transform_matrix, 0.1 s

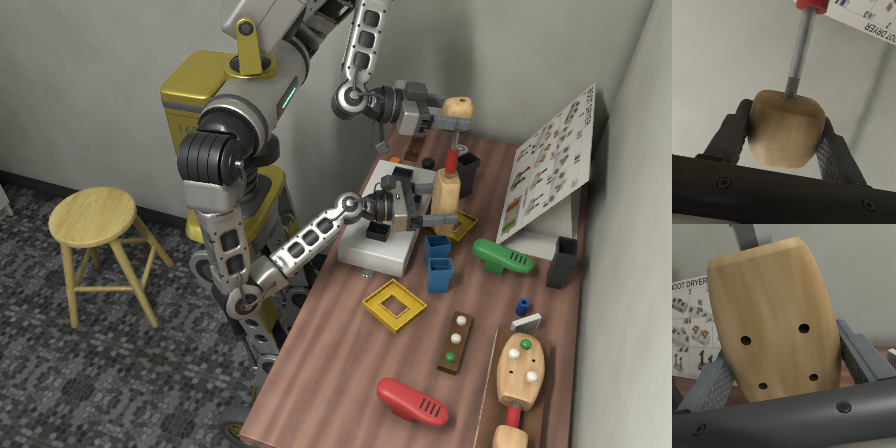R 447 19 205, 94 34 0, 34 -94 1, 83. L 442 18 428, 92 34 -19, -34 94 1, 54. Base. Camera 479 -916 1037, -20 68 -70, 96 28 -1
right matrix: -0.003 0.335 0.942 0.447 0.005 -0.942 0.335 0.019 1.000 0.005 0.001 0.205; gripper: 0.083
left matrix: -0.176 -0.342 0.923 0.442 -0.058 0.940 0.337 0.018 -0.983 0.006 -0.185 0.428; gripper: 0.054
base: 0.000 0.000 0.000

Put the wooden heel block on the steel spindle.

right matrix: -0.006 0.335 0.942 0.447 0.004 -0.942 0.336 0.019 1.000 0.006 0.004 0.206; gripper: 0.073
left matrix: -0.179 -0.341 0.923 0.441 -0.061 0.940 0.335 0.018 -0.982 0.003 -0.189 0.426; gripper: 0.044
